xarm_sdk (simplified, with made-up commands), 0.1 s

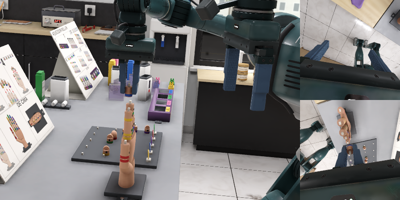R 508 -27 242, -1 -1 -100, 96 -28 -1, 17. L 379 340 332, 0 0 -100, 0 -100 0, 110. Base. Camera 684 1033 512, -20 -94 -27, -98 19 7
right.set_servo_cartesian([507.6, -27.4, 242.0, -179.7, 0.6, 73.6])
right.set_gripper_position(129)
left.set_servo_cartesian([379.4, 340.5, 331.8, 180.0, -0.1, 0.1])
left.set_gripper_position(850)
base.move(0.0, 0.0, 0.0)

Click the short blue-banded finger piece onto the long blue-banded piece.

right.set_servo_cartesian([504.2, -6.5, 238.9, -179.8, 0.2, 73.6])
right.set_gripper_position(3)
left.set_servo_cartesian([379.3, 340.1, 331.9, 180.0, -0.1, 0.1])
